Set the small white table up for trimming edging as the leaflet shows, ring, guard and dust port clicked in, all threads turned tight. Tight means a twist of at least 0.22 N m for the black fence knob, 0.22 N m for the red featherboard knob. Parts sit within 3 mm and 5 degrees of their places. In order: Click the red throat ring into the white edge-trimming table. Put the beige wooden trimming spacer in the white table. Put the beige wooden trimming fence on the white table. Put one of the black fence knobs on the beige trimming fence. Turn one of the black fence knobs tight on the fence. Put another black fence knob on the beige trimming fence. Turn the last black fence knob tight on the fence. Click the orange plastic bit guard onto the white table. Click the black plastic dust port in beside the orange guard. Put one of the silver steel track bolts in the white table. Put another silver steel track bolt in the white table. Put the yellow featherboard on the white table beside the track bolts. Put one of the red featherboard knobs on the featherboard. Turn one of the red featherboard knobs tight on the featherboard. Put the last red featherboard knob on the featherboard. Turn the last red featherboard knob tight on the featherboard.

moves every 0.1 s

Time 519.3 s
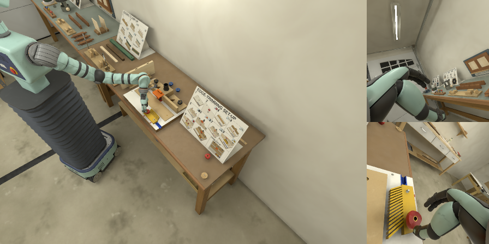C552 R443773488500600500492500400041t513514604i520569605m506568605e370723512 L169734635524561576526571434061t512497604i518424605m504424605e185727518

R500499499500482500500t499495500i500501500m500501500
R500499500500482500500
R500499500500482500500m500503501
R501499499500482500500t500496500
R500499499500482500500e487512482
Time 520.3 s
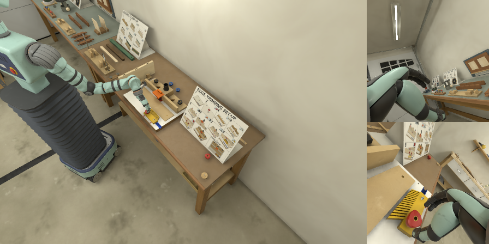C552 R443773488500600499558500419048t512509604i520570605m506570605e356735496 L168734635524561576526571435061t512497604i518424605m504424605e185727518

R500499500501482500500
R500499499501483500500
R501499499500483500500
R501499499500482500500
R500499499501482500500
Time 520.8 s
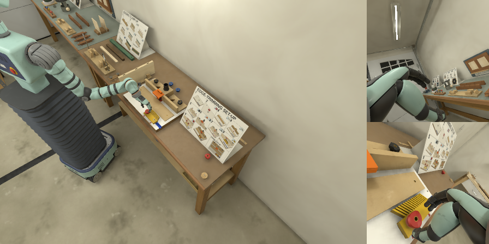C552 R444773487500600499582500443048t512509604i520570605m506570605e352737486 L168734635524561576526571435061t512497604i518424605m504424605e185727518

R500499500501482500500e496501474
R501499499500482500500
R501499499500482500500
R500499500501482500500
R500499499501482500500
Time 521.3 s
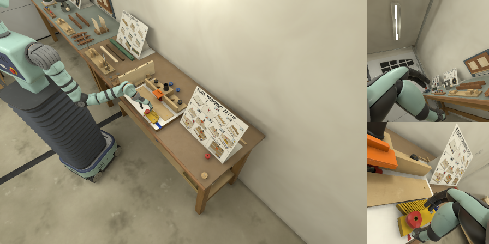C552 R444773487500600499596500471048t512509604i520570605m506570605e350737473 L168734635524561576526571435061t512497604i518424605m504424605e185727518

R501499500501482500500
R501499500501482500500
R500499499500482500500
R501499499500482500500
R501499500501482501500
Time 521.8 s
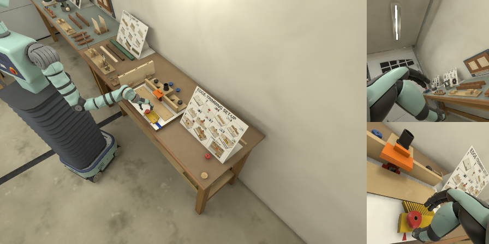C552 R444773487501600499600500509048t512509604i520570605m506570605e352734461 L168734635524561576526571435061t512497604i518424605m504424605e185727518

R501499500501482501500
R501499499500482500500
R501499500500483500500
R501500500501484500500
R500503500501487500500
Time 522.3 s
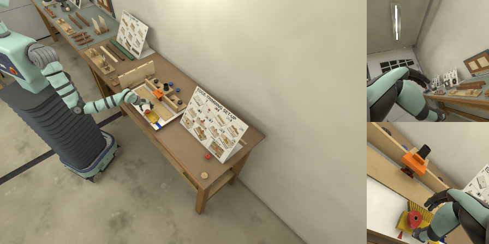C552 R444773487500600500591500541048t512509604i520570605m506570605e356729451 L168734635524561576526571435061t512497604i518424605m504424605e185727518

R500506501500491500500
R500511500
R500513501500499500500
R500511501
R500508501
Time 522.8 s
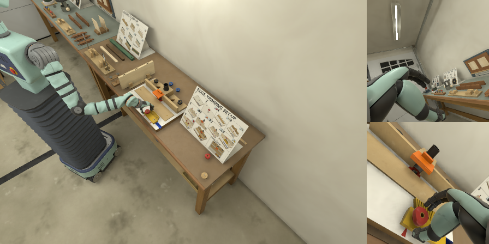C552 R444779487500600500587500549048t512509604i520570605m506570605e356728450 L168734635524561576526571435061t512497604i518424605m504424605e185727518

R500504501
hold
hold
hold
Rt500506500i500495500m500495500
hold
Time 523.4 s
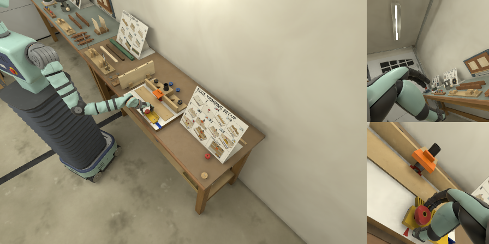C552 R444781487500600500587500549043t513512604i520567605m506567606e356728451 L168734635524561576526571435061t512497604i518424605m504424605e185727518

Ri500495500m500495500
Rt500504500i500495500m500495500
Rt500504500i501500500m500495500
Ri500501500m500494500
Rt500504500i500501500m500500499
Rt500504500m500500499
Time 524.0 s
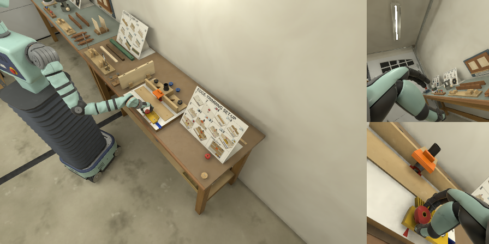C552 R444781487500600500587500549033t513518604i520566606m506563605e356728451 L169734635524561576526571435061t512497604i518424605m504424605e185727518

Rt500505499i500496499m500495498
Rt502518495i499489498m499487496
Rt503530488i498483496m499481493
Rt504530488i498483496
Rt504526491i498486497m500485495
Rt504529488i498484496m500484494
Rt505532486i498482496m500482493
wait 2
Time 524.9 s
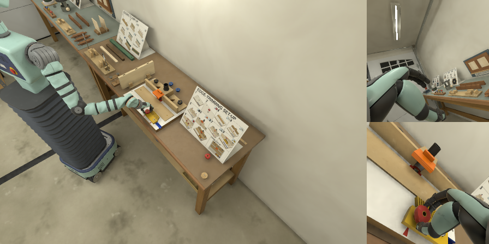C552 R444781487501600500587500549027t512522604i521563605m505560605e356728451 L169734635524561576526571435061t512497604i518424605m504424605e185727518

R500498501500511500500
R500498501500523500500
R500498501500528500500
R500499502500528500500
R500498502500528500500t510531486
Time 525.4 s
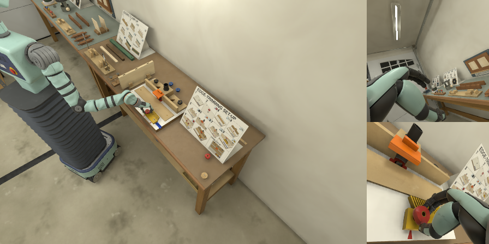C552 R444781487500600500600500508024t506523603i521561605m506558605e352734461 L168734635524561576526571435061t512497604i518424605m504424605e185727518

R500498502499526500500
R500498502499517500500
Rt516530487i496484495
hold
Rt517533484i497479493m499484494
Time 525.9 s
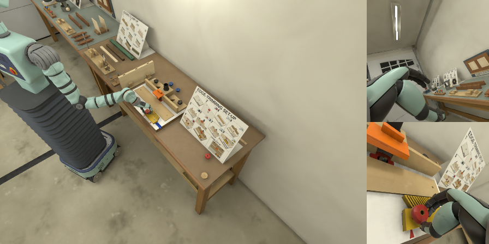C552 R444781485500600500599500489017t507526602i519560605m506552603e350737469 L169734634524561576526571435061t512497604i518424605m504424605e185727518

R501498506500502500500
R501498507500512500500i498478493m499487495
R501498508501522500500t509530485i498481494m498486494
R501497509501526500500t509530485i497480494m499490496
R501497508500528500500
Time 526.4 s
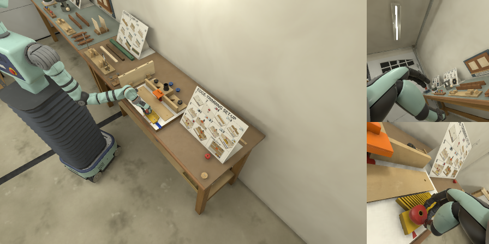C552 R444781485500600500590500457003t504535600i521557605m505544601e350738479 L168734634524561576526571435061t512497604i518424605m504424605e185727518

R501498508500528500500t512526487i496480494m500491496
R501498509500525500500
R501498510500515500500t512522489i498482494m499489495
R501498509500505500500t513520489
Rt514519490i497481493m500486493
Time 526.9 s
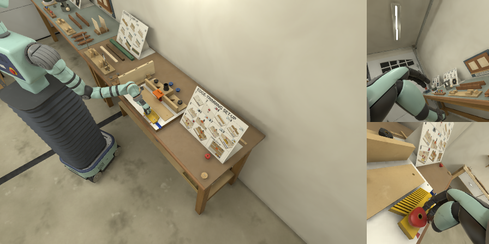C552 R444780485500600499573500432000t503544597i520553605m504547604e353736491 L169734634524561576526571435061t512497604i518424605m504424605e185727518

Rt513518490i497481492m500484491
Rt513517491i497482493
Rt511505499i498491497m500493496
Rt509480506i500508500m500512500
Rt506462507i501520500m500521501
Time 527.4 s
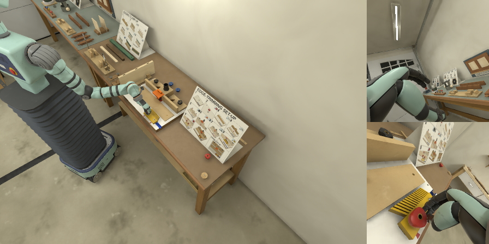C552 R444780485500600499573500432000t504545597i520555605m506553605e353736492 L169734634524561576526571435061t512497604i518424605m504424605e185727518

Rt507457507i501522500m500523501
Rt509451506i500516500m500517500
Rt513449503i499506500
Rt519457498
Rt506494499i500499500
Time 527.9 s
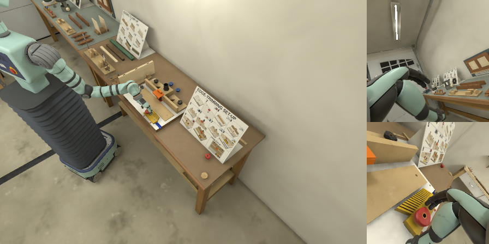C552 R444780488500600500574500433070t514491603i520574606m506574605e353736492 L168734635524561576526571434061t512497604i518424605m504424605e185727518

Rt501511502
Rt498516503
Rt497511501
hold
hold
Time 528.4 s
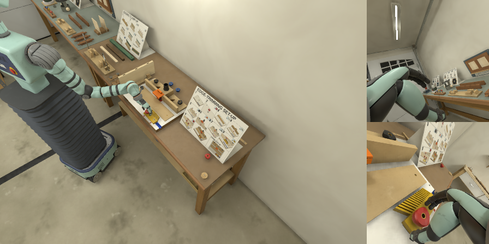C552 R444781487500600500574500433056t513505604i520574605m506574605e353736492 L168734635524561576526571435061t512497604i518424605m504424605e185727518

hold
hold
hold
hold
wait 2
R501498500
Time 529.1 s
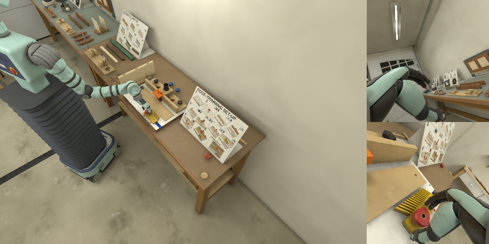C552 R444781487500600500574500433056t513505604i520574605m506574605e353736492 L168734635524561576526571435061t512497604i518424605m504424605e185727518

R501494500
R500489500
R500483500
R500480500
R500487500
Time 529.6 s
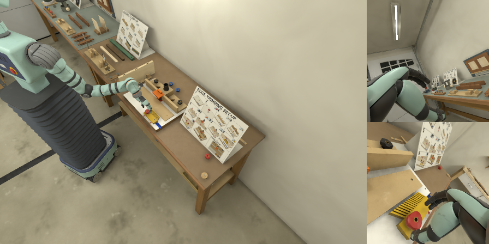C552 R444773487500600500574500433056t513505604i520574605m506574605e353736494 L168734635524561576526571435061t512497604i518424605m504424605e185727518

hold
hold
hold
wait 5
R500499500500496500500t500504500i500496500m500496500
R500499500500491500500t500510500
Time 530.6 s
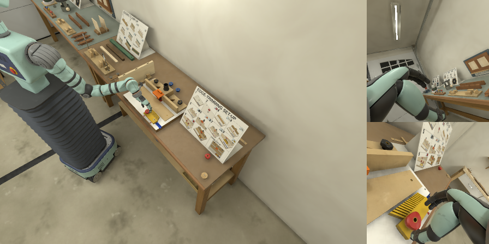C552 R444773487500600500575500434055t513506604i520573605m506573605e353736493 L168734635524561576526571434061t512497604i518424605m504424605e185727518

R500499500500487500500t500502500i500499500m500498500
R500498500500484500500t500506500i500497500m499496500
R500499500500483500500t500498500i500499500m500499500e496503477
R500499500500483500500m500499500
R500499499501483500500
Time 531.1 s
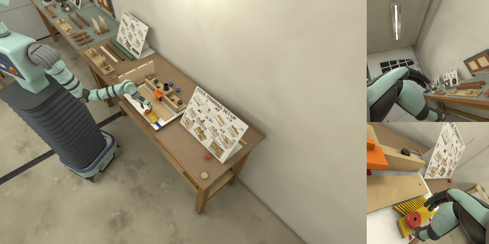C552 R444773487500600499591500459046t513511604i520569606m506569605e350738483 L168734635524561576526571435061t512497604i518424605m504424605e185727518

R500499499501483500500
R500499500501482500500
R501499500500482500500
R501499500500483500500
R500499500501483500500
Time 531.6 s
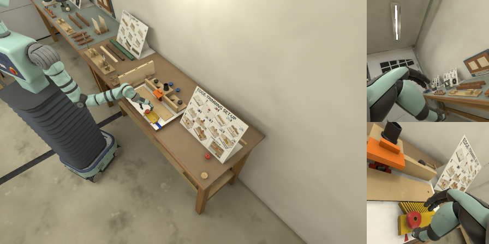C552 R444773487500600499600500491047t513510604i520569606m506569605e350737472 L168734635524561576526571435061t512497604i518424605m504424605e185727518

R500499500501483500500
R500499500500483500500
R500499500500483500500
R500499500501483500500
R500499500501483501500
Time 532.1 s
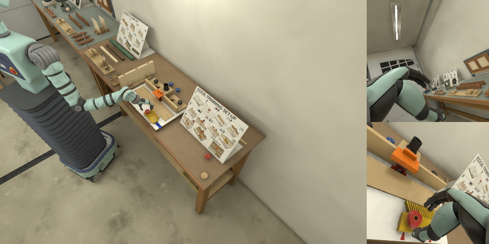C552 R444773487501600499598500521047t513510604i520569606m506569605e351734461 L168734635524561576526571435061t512497604i518424605m504424605e185727518

R500499500500483501500
R501499500500483500500
R501500500501484500500
R500504500501488500500
R500507501500493500500
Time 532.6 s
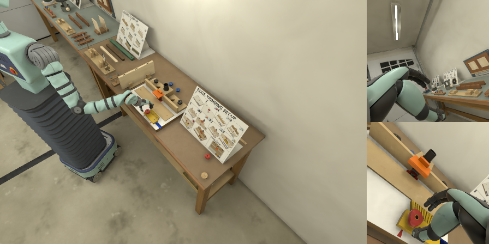C552 R444774487500600500586500551047t513510604i520569606m506569605e355730453 L168734635524561576526571435061t512497604i518424605m504424605e185727518

R500510501500497500500
R500512501
R500511501
R500508501
R500504501
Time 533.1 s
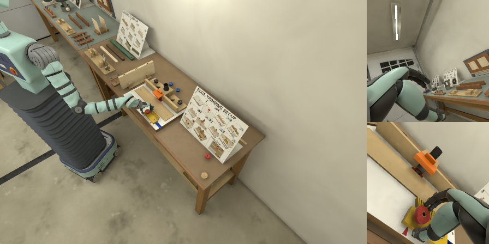C552 R444780487500600500585500553047t513510604i520569606m506569605e356730453 L168734635524561576526571435061t512497604i518424605m504424605e185727518

hold
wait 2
Rt500505500i500495500m500495500
hold
Rt500505500i500495500m500495500
Rt500504500i500494500m500495500
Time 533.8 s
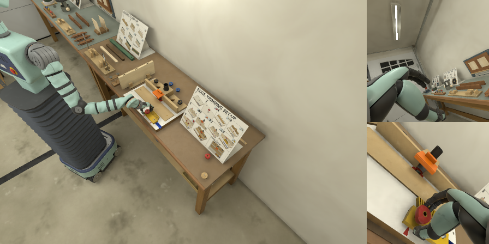C552 R444781487500600500585500553039t513514604i520565606m506565605e356730454 L168734635524561576526571435061t512497604i518424605m504424605e185727518

Rt500504500i500499500m500495500
Rt500504500m500495500
Rt500504500m500501500
Rt500504500
Rt500504500
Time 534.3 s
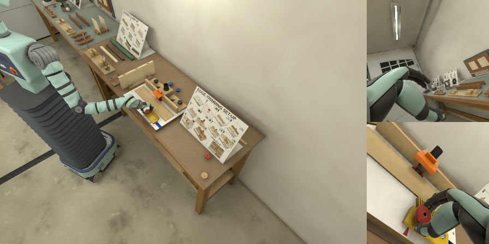C552 R444781487500600500585500553033t513519605i520565606m506563606e356730454 L169734635524561576526571435061t512497604i518424605m504424605e185727518

Rt499504500
Rt500505499i499495499m500496499
Rt501519494i499488498m499489497
Rt503531487i498481496m499483494
Rt504534484i498480495m499482493
Rt504534484i498479494m500482493
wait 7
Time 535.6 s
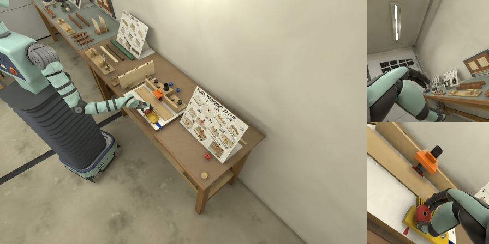C552 R444781487500600500585500553027t513523604i521563605m506561605e356730454 L169734635524561576526571435061t512497604i518424605m504424605e185727518

R499498501500511500500
R499498501500523500500
R500498501500527500500
R500498501499528500500t509534484
R500498500499528500500
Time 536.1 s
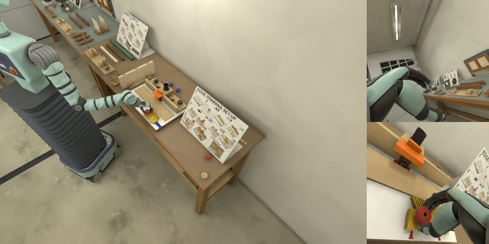C552 R444781487500600500599500513026t508523604i522562605m507561605e351735463 L168734635524561576526571434061t512497604i518424605m504424605e185727518

R500498500500526500500
R500498500500516500500t511535483
hold
R501498499499501500500
hold
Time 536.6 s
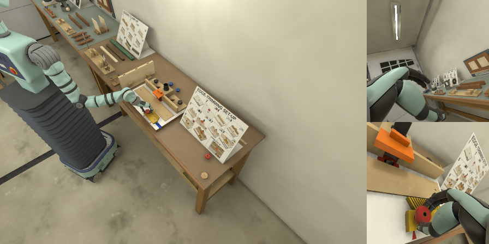C552 R444781487500600500600500494026t510522604i522562605m507561605e349737472 L168734635524561576526571435061t512497604i518424605m504424605e185727518

R501498499500502500500t512535482m498482493
R501498499500509500500
R501498500500517500500
R501498500500521500500
R501498500499520500500
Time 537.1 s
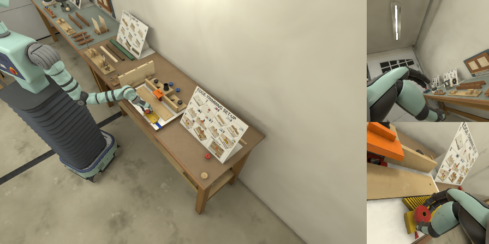C552 R443781487500600501595500470026t512522604i522562605m505560605e349738479 L168734635524561576526571435061t512497604i518424605m504424605e185727518

R501498500499513500500
hold
hold
R502498500500509500500
R502498500500518500500t511536482i495480494m499484494
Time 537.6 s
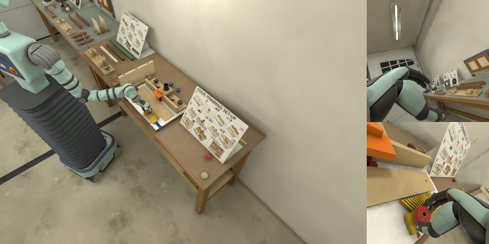C552 R443781487500600500590501455026t512521604i522561605m505559605e349738485 L168734635524561576526571435061t512497604i518424605m504424605e185727518

R501498500500521500500
R501498500499520500500
R502498499499513500500
hold
hold
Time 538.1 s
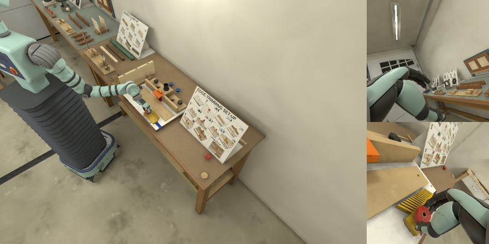C552 R443781487499600500577500437027t513521604i520561605m505559605e351736494 L168734635524561575526571434061t512497604i518424605m504424605e185727518

R502498499500510499500
R502498499500518499500
R502498499500521500500i497482495m500486495
R501498499499521500500
R501498498499513500500
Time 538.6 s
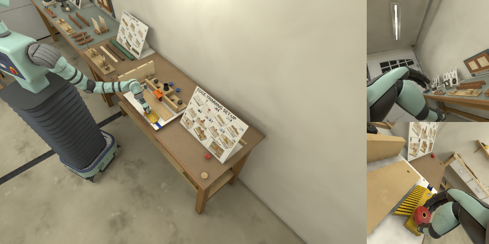C552 R443781488500600500557500418026t508521604i520561605m505559605e355734501 L168734635524561575526571434061t512497604i518424605m504424605e185727518

R501498498500505500500
R502498499t516537481i497481494
hold
R504498500500503500500m500491496
R505498500500513500500
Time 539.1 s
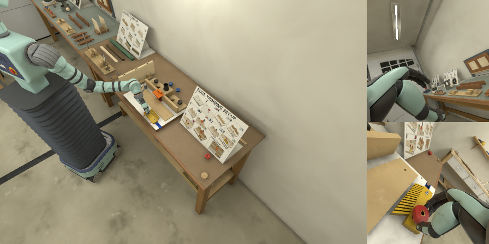C552 R443781487500600500553500415024t511522604i519561605m505555604e356733503 L168734635524561576526571435061t512497604i518424605m504424605e185727518

R505498500500523500500
R505498500500527500500
R506498500500528500500
R506498500501529500500
R507498500501527499500t509533485i500485495m500492496
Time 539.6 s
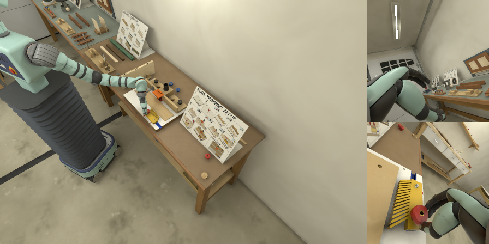C552 R442781487499600500508500400017t507525603i518558604m505551602e367725511 L168734635524561576526571434061t512497604i518424605m504424605e185727518

R508497499500517499500i500485496
R508497499500506500500t511533485i499482495m500490496
Ri498482495m500489496
hold
Rt515526487
